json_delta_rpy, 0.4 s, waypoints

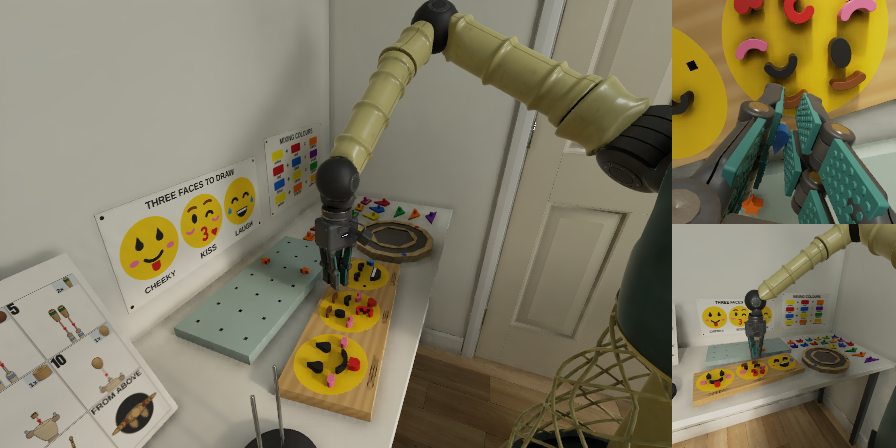R 649 -327 83, 1 0 -100, 88 47 1, 13. Base. Camera 751 277 510, -15 -89 -43, -99 16 0

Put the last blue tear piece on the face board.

{"arm": {"position": {"x": -78.9, "y": -24.9, "z": -7.3}, "rotation": {"roll": 0.0, "pitch": 0.7, "yaw": 31.4}, "grip": 0.07}, "base": {"forward": 0.1, "left": 0.0, "turn_left": 0.0}}
